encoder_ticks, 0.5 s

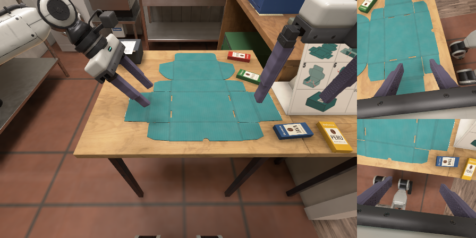R joints 125 53 -101 111 -64 99 -122, 389 -236 232, 0 0 -100, 0 -100 0, 128. L joints 81 42 -74 89 108 -76 -46, 512 98 124, -1 -56 -83, -100 0 1, 70. Torso joints 299. Base. Head 0 52. Camera 145 0 461, 62 0 -78, 0 -100 0
3471,2654,901,3313,1316,3170,661,128,2966,2531,1210,3055,3273,1183,1519,70,299,0,0,2048,2048,2636

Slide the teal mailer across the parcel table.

3472,2654,901,3313,1318,3171,661,128,2888,2347,1192,2824,3253,1287,1409,70,298,0,0,2048,2048,2636
